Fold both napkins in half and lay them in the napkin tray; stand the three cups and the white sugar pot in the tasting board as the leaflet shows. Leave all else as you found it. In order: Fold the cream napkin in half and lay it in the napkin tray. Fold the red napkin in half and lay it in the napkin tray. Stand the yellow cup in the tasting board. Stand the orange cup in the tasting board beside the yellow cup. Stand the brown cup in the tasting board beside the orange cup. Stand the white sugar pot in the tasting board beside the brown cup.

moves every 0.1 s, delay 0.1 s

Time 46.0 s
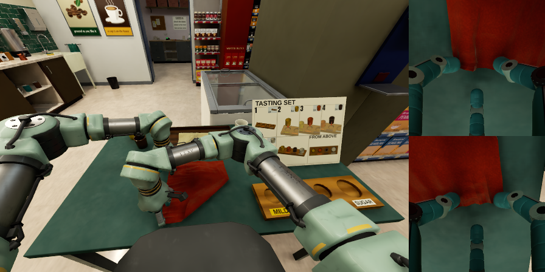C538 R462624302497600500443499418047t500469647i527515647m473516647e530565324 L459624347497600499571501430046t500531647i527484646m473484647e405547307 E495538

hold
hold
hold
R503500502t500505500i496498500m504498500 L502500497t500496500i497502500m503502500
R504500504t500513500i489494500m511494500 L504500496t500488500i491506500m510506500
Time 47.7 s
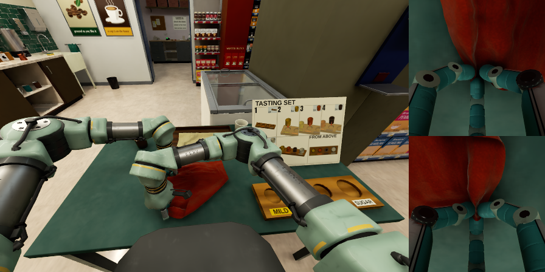C538 R465626305497600500443498418002t500490643i508504642m493503642e533566325 L461626344498600499571501430012t500514646i512493645m488493645e406549307 E495538

Rt500499501i501501501m499501501 Lm501501499
Rt500500501m500501500 L501499499
Rt500501500i499500500
Rm501500500
Lt500501500
hold
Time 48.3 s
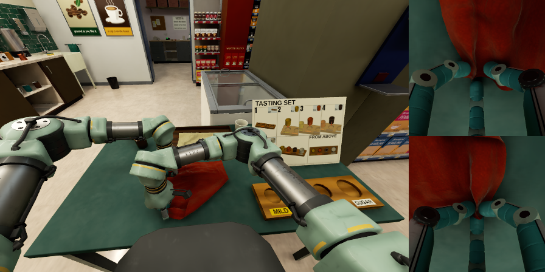C538 R465626305497600500443498418004t500489645i509506644m492505644e533566325 L462626344498600499571501430020t500518647i515491647m485491647e406549307 E495538

Rt500499500i501500501m499500501
Rt500499501i502501501m498501502 L501500499502500500500t500499500i502499501
Rt500498501i502501501 L501500499503500500500
Ri502501501m498501501
Lt500499500
Rt500495501i504502501m495503501
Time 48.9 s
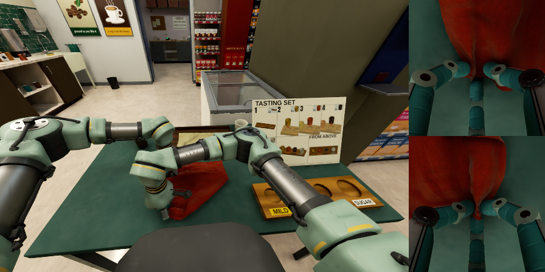C538 R465626305497600500443499418009t500487646i511507645m490506646e533567325 L462626344498600501571502430019t500518647i515491647m485491647e405549307 E495538

hold
Li501500501
hold
Rt500504500i497498500m504498500 Lt500494500i496503500m504503500
L502500499i495503500
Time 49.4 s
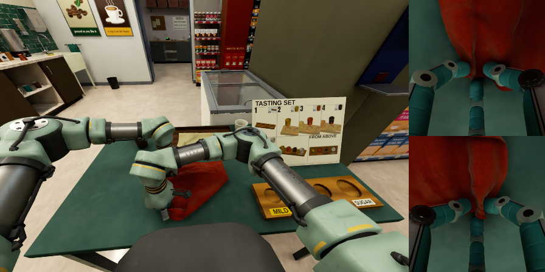C538 R465626305497600500443499418017t500484646i515508646m486508646e533567325 L462626344498600501571503430019t500517647i515491647m485491647e405549307 E495538

Rt500505500 L503501497t500494500i494504499m504503500
Rt500505500i496498500m504497500 L504501495t500494500i494504499m505502500
Rt500505500m504497500 L504501494t500494500i498502499m505502500
Rt500505500i496498500m504497500 L503500495t500494500m505502500
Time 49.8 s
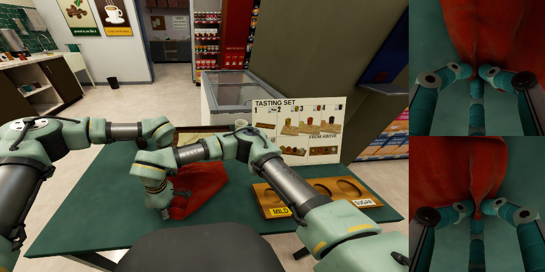C538 R465625305497600500443499418007t500489647i511506646m491506647e533566325 L462626344498600502571503430006t500509647i510493647m490494647e405549307 E495538

Rt500506500i496498500m505497500 L502499496t500494500m505503500
Rt500501499i496498500m505497499 Lt500494500m505504500
Ri495497500m506496499 Lm506505499
Ri494497499m503498498 Lt500493496i491507495m509507494
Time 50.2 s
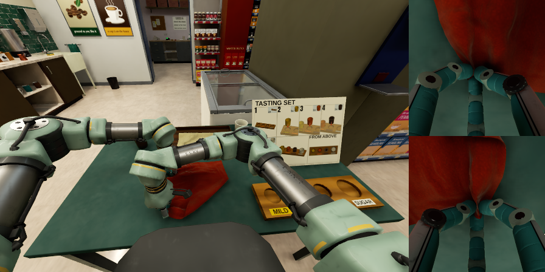C538 R465625305497600501443499418003t500490648i509505648m493504648e533566325 L463625343498600502571503430001t500503648i511492647m493494648e406549307 E495538

Rt500504498i496499498m505498497 Lt500484490i479513488m520514485
Rt500514494i485493491m516492490 Lt500476483i471518478m528519475
Rt500521488i476488482m525487481 Li470518477m529519474
R501499500t500523486i473485479m528485478 L502499499t500478485i473517480m527518477
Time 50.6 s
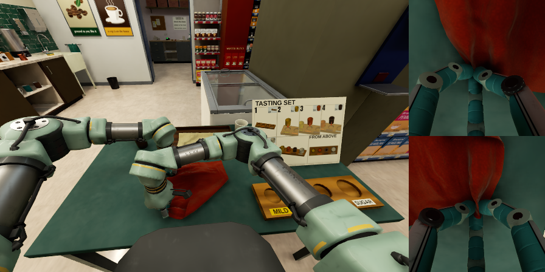C538 R465625305497600500443498418001t500491647i508505648m494502647e533566325 L463625343498600502571503430000t500503647i510493647m494494648e406549307 E495538

R502494500500501500500t500519489i477487483m523489483 L503494499500501500500t500481488i476515484m523516482
R504488500t500516491i480488486m519491487 L504488499t500483490i479513487m521514485
R505481500500502499500t500515492i482489488m517492489 L505482498500502499500t500484491i481512488m519513486
R506478500500502498500t500514493i483490489m516493490 L506478498499502499500t500486492i482511490m517512488
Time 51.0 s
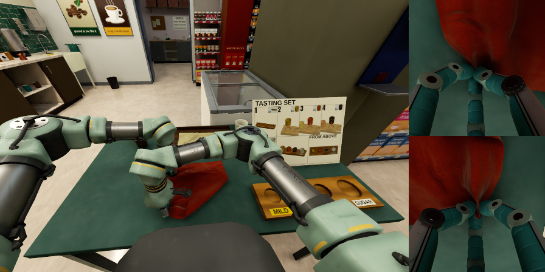C538 R465624305497600500443498418000t500491647i508505647m495500646e534566325 L463624343498600502571503429000t500503648i510493647m494494648e406548307 E495538

R506477500500503498500t500513494i484491490m515494491 L506476498499503498500i483511490m516512488
R506477500t500512493i485491490m514494491 L506476498t500487493i484510491m516511489
R506478500500503499500t500512494i485491491m514494492 L506478498499503499500m515511490
R505480501500502499500t500511494i486491491 L505481498499502499500t500488493i485510492m515510490
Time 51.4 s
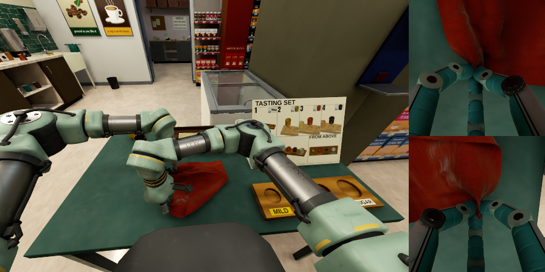C538 R467617305499600500441499420000t500491647i508505647m495501646e534561326 L465617343499600501569501428000t500503648i510493647m494495648e406544307 E495538

R504486500m513495492 L504486498i485509492m514510490
hold
Li486509492
Lm514510491
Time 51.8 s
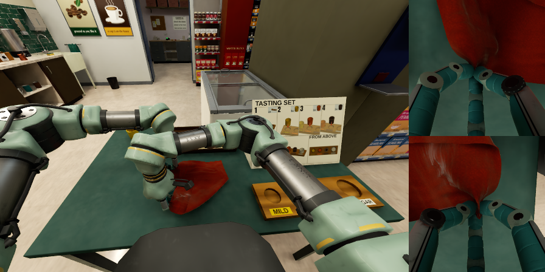C538 R468613305500600500439500421000t500491647i508505648m495501646e534557326 L466613342500600500568500426000t500504648i510493647m494495648e406542307 E495538

Ri487492492m513495493
hold
R502497499t500510495 L502497499
R508490499500499500500m512495493 L506490499500498500500
R515481500500497500500 L511480499500496500500
R525468500500494500500 L518468499500494500500
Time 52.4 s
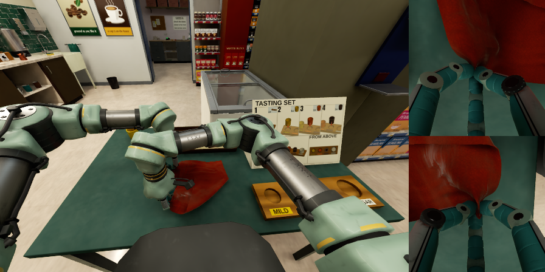C538 R469611305500600500440500420000t500491647i508505648m495501647e536556326 L467611342500600500569500428000t500504648i510494647m494495648e407540307 E495538

R534458501500491500500 L523458499500492500500
R540451501500490500500 L527451499500491500500
R542447501500489500500 L529447499500489500500
R543446501500489500500 L529445499500489500500
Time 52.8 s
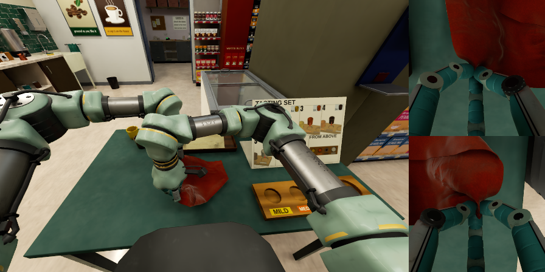C538 R478600306500600500447500415000t500491647i508505648m495501647e543549327 L473600343501600500574500433000t500504648i510494647m494495648e411535308 E495538

R543445501500488499500 L527445499500488500500
R542445503500486499500 L524445499501486500500
R541446505500484498500 L520446500501484499500
R536449509501481497500 L513449501501481498500
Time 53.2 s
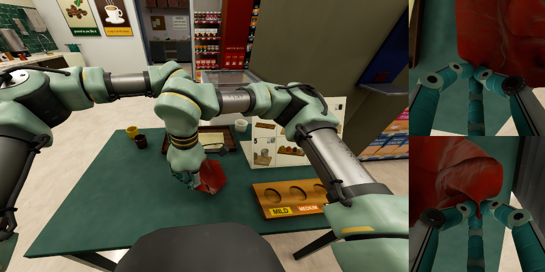C538 R491583307500600500459500409000t500491647i508505648m495501647e556536326 L481583343500600500583500444000t500504648i510494647m494495648e419525308 E495538

R532453511501479496500 L507452501501479497500
R527456513502478496500 L501456501502477496500
R525458514502477496500 L499458501502477496500
R524458515502477496500 L498458500502477496500
